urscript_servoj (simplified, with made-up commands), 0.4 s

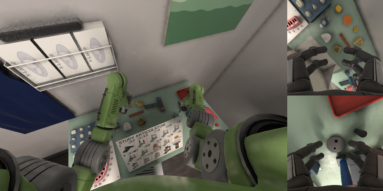R joints 29 12 44 20 27 -90 94, 502 -430 834, 0 1 -100, -11 -99 -1, 62, tips 18 -39 140, 18 40 141, -18 39 140, -18 -39 140. L joints -19 -29 91 51 120 148 -63, 441 71 1064, 0 0 -100, 93 -38 0, 37, tips 18 26 130, 18 -26 131, -18 -26 130, -18 26 130. Torso joints 839. Base. Head -7 56. Camera 104 -10 1674, 56 -7 -83, -12 -99 0
right: servoj([0.5079, 0.2090, 0.7694, 0.3433, 0.4740, -1.5793, 1.6432])
right: rq_move(129)
right: set_thumb([0.018, -0.039, 0.140])
right: set_index([0.018, 0.040, 0.141])
right: set_middle([-0.018, 0.039, 0.140])
right: set_ring([-0.018, -0.039, 0.140])
left: servoj([-0.3368, -0.5038, 1.5843, 0.8908, 2.0893, 2.5831, -1.1007])
left: rq_move(181)
left: set_thumb([0.018, 0.026, 0.130])
left: set_index([0.018, -0.026, 0.131])
left: set_middle([-0.018, -0.026, 0.130])
left: set_ring([-0.018, 0.026, 0.130])
set_torso([0.839])
set_base([0.000, 0.000, 0.0000])
set_head([-0.1199, 0.9718])

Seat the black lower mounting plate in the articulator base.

right: servoj([0.5047, 0.2242, 0.7427, 0.3389, 0.4562, -1.5538, 1.6501])
right: rq_move(130)
right: set_middle([-0.018, 0.038, 0.140])
left: servoj([-0.3366, -0.5022, 1.5835, 0.8895, 2.0894, 2.5830, -1.1008])
left: set_thumb([0.018, 0.026, 0.129])
left: set_index([0.018, -0.026, 0.130])
left: set_middle([-0.018, -0.025, 0.130])
set_base([0.000, 0.000, 0.0001])
